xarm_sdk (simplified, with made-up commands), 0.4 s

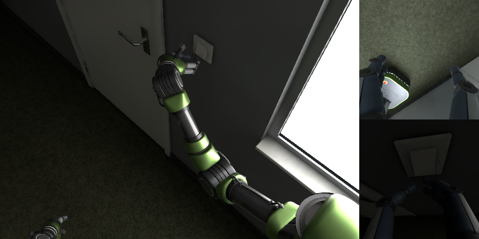R 712 -498 1167, 5 -86 -51, -100 -3 -4, 13, tips 0 -15 146, 12 15 146, -12 15 146. L 715 220 718, 6 0 -100, 69 -72 4, 126, tips 0 75 145, 12 -74 147, -12 -74 147. Camera 193 94 2047, 36 -37 -85, -72 -70 0
right.set_servo_cartesian([712.4, -497.9, 1167.1, -175.8, -59.4, -91.8])
right.set_gripper_position(87)
right.move_thumb(0.0, -15.3, 145.6)
right.move_index(11.5, 14.6, 146.4)
right.move_middle(-11.5, 14.6, 146.4)
left.set_servo_cartesian([714.6, 220.0, 718.4, 177.6, -2.6, 43.9])
left.set_gripper_position(850)
left.move_thumb(0.0, 75.2, 145.4)
left.move_index(11.5, -74.1, 146.5)
left.move_middle(-11.5, -74.1, 146.5)

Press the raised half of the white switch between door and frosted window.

right.set_servo_cartesian([713.9, -519.6, 1166.4, -175.6, -59.2, -91.7])
right.set_gripper_position(89)
right.move_thumb(0.0, -15.6, 145.7)
right.move_index(11.5, 14.2, 146.5)
right.move_middle(-11.5, 14.2, 146.5)
left.set_servo_cartesian([714.3, 220.9, 718.4, 177.5, -2.6, 43.9])
